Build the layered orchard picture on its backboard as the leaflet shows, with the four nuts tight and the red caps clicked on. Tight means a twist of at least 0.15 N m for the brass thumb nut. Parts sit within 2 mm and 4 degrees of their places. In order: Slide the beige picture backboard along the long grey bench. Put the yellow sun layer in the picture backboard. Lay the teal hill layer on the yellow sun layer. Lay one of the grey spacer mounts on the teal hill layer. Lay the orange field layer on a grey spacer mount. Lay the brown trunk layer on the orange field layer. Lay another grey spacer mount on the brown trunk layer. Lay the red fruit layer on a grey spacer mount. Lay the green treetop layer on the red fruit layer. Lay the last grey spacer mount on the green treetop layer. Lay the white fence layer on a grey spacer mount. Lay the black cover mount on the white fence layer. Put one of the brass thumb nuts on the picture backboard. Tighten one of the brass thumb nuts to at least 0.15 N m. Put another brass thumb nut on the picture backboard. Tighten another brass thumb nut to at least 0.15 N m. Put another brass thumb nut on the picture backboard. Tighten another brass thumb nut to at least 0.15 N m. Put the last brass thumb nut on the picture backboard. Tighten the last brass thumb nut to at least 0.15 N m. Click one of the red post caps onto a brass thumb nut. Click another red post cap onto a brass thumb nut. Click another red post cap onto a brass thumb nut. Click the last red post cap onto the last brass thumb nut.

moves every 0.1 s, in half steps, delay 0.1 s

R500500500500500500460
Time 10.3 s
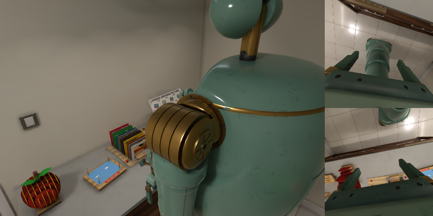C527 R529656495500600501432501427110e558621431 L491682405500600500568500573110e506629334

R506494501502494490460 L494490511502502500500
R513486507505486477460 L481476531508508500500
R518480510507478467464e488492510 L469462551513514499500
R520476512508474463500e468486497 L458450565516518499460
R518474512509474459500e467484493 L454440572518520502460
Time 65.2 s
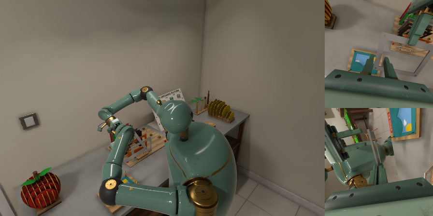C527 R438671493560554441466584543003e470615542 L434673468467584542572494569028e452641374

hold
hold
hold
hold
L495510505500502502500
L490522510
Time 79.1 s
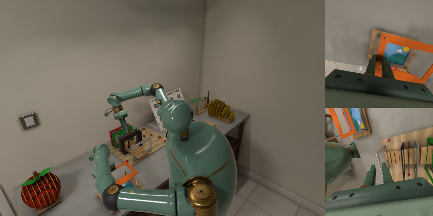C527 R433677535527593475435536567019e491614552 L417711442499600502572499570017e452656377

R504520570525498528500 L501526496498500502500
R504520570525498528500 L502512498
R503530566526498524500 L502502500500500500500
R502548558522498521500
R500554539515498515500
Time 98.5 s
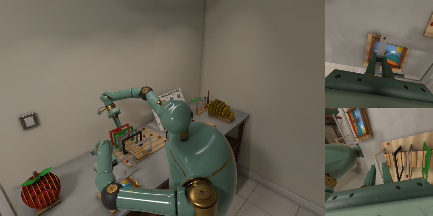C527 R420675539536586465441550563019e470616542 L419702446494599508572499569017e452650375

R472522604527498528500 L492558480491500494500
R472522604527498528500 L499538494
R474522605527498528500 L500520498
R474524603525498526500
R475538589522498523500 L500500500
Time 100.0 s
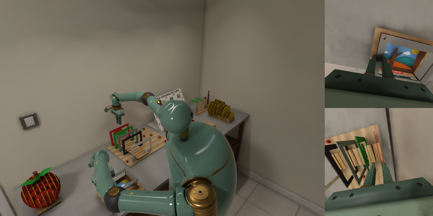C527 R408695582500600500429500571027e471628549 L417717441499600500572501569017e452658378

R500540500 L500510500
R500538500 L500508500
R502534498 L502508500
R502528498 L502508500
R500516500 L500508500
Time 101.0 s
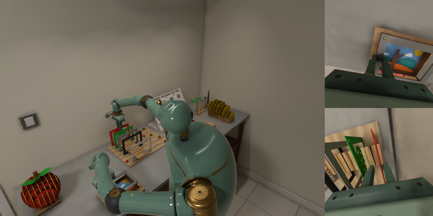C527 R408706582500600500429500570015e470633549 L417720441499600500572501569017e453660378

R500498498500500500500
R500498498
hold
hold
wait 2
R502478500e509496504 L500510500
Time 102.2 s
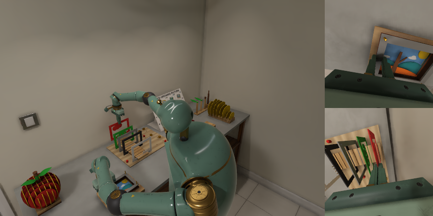C527 R409688581499600500429500570000e474625549 L416727441499600500572500569017e454664379

R508390491 L502510500
R511396486498500498500
R520422455492500490500
R529452422484502480500 L500496500
R533484401479502475500 L500476500
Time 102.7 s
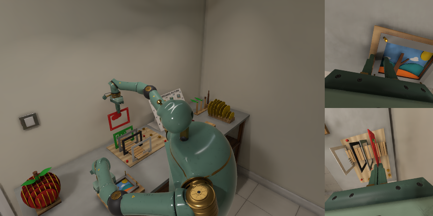C527 R413665571506600494430509571000e476613545 L417728441500600500572500569028e454664379

R535504391475502472500e507490497 L500450500
R538510389473502472500 L504426503504500503500
R536510387473502472500 L510412512507500506500
R536510385473502472500 L521410527514500511500
R536510387473502472500 L532416543521500515500
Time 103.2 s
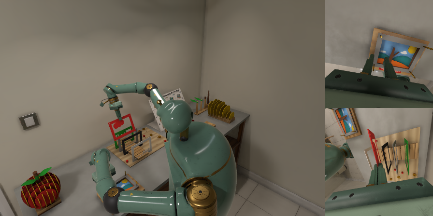C527 R422667544528592474436538567000e477611544 L418711443496600504572500569028e452656376

R538508389473502472500 L536420551525500517500
R536508389473502472500 L536420553525498517500e499476485
R536508387473504472500 L536420553525500517500
R536508389473504472500e487526505 L536420553526500520500
R535508393473502472500 L536422551526500520500
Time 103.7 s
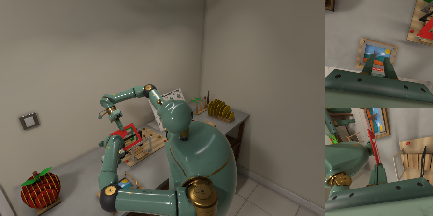C527 R432670511551571452453570554000e475614545 L429686458476593529572496569028e451646371

R530506398475502474500 L533426546525500517500
R523502421479504481500 L526444534518500512500
R517502448486504487500 L518464522511500508500
R510502473491502492500 L510482512
R504500489 L503494505504500501500
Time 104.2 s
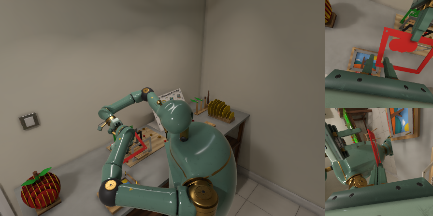C527 R438671493560555442466584543000e471618544 L435674467467585542572494569028e451641372

L500498500
hold
hold
hold
L497510505
L491522512
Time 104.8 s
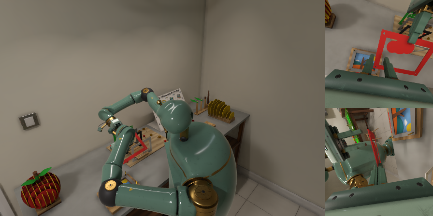C527 R438671493560554441467584542000e471618544 L435673467467584543572493569028e451641372

L491524514
L491520512
L494518511
L494514507
L497506504
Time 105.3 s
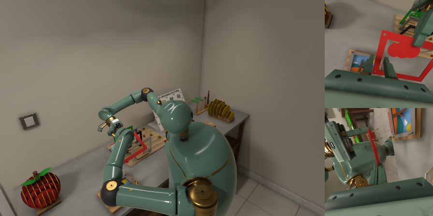C527 R438671493560554441467584542000e471618544 L432680471467584543572494569028e452646376

hold
hold
L502500498500500500472
hold
hold
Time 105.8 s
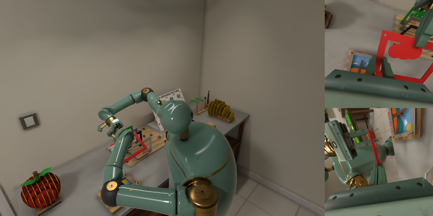C527 R438671493560554441467584542000e471618544 L432680471467584543572494569017e452646376

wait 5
R500498500500500500518
hold
hold
R502500498
R500498502
R487486514
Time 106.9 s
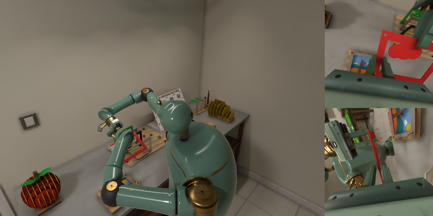C527 R438671493561553441467584542019e471618544 L432680471467584543572494569017e451646376

R473476529502500502500 L498500498498500500500
R466480554507500508500 L492514482493500494500
R466492575512498513500 L485532462484500488500
R474506586519498518500 L477546446477500483500
R481520590524498523500 L472552437474500480500
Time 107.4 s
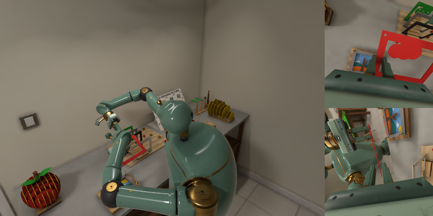C527 R431667504557559444462580546019e469616542 L430684467471588537572495569017e451647375

R485526593523496525500 L473554435472500480500
R485526593525496526500 L471554433472500480500
R485526593525498526500 L471554433472500478500
R484524595525498526500 L473556435474500480500
R484524595525496526500 L479566446477500483500
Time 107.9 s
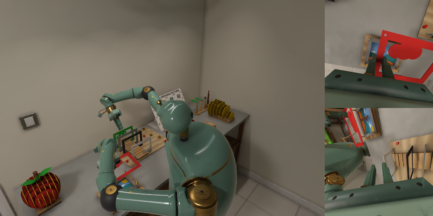C527 R425673529542581460445558560019e473616545 L422699449490599513572498570017e451649373

R484524595525496526500 L483572462482500488500
R482524594525498526500 L492558480491500494500
R482524594525498528500 L499536494
R484522595525498528500e527524526 L500518498
R483524592523498525500 L500506500
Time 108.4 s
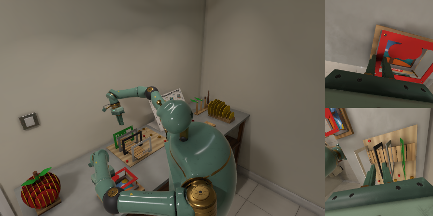C527 R420680555520596480433528569019e479618549 L418715440500600500572500570017e452657376

R484542578520498521500
R490558557517498516500
R493550531510500510500
R498534510
R500520502 L502498498
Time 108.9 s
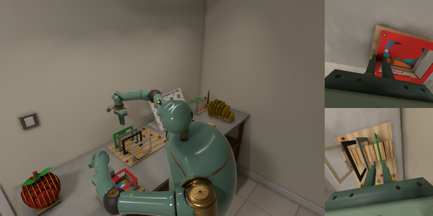C527 R417691573504600495429506570019e483626554 L417716440500600500572500570017e452657376

R500508500
hold
hold
hold
R502516500500500500496 L500504500
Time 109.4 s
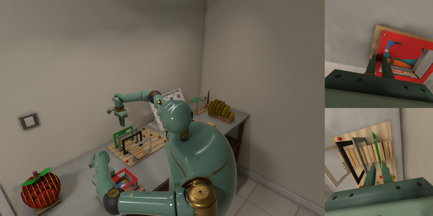C527 R417694574504600496429506571019e483627554 L418716440500600500572500570017e452657376

R502534500 L500510498
R502540502 L502512498
R502538500 L500510500
R502534498 L500508500
R500526498 L502508500
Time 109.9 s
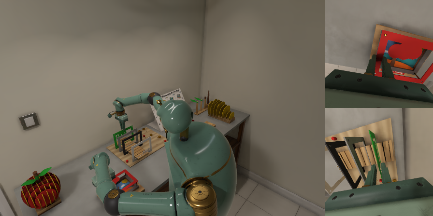C527 R417704574504600496429506570015e482631555 L418719440500600500572500570017e452659376

R500516500 L502508498
R502506500 L500508498
hold
hold
hold
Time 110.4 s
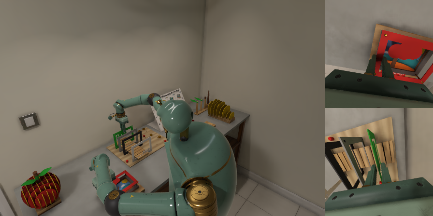C527 R417706574504600496429506570015e481632555 L418721440500600500572500570017e453660376

R500500500502502500486
hold
R502498498500500500500
hold
R500498500
hold
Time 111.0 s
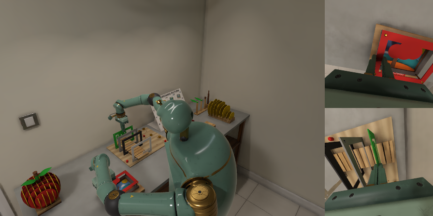C527 R417706574504600496429505571000e482632555 L418721440500600500572500570017e453660376

hold
hold
R500478500 L502514500
R500456502 L502528500
R498438502 L502530500
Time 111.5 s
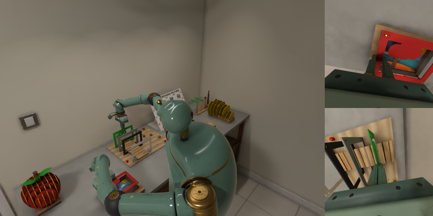C527 R417702574504600496430505571000e482630555 L418724440500600500572500570017e453662376

R498424502e501476496 L502526500500502500511
R498410502 L500514498
R497400504 L500504498
R497394504
R499398496498500498500 L502496500
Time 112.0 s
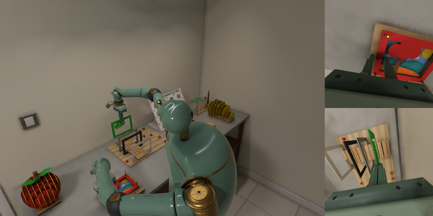C527 R416677575503600496430505571000e482620551 L418728439500600500572500569028e454664377

R506418471493500492500 L502476500
R515444440487500485500 L502452502
R524476415480500477500 L503428505504498503500
R530500398477502475500 L510412512507500506500
R531512392475502472500e500500498 L521412529514500511500
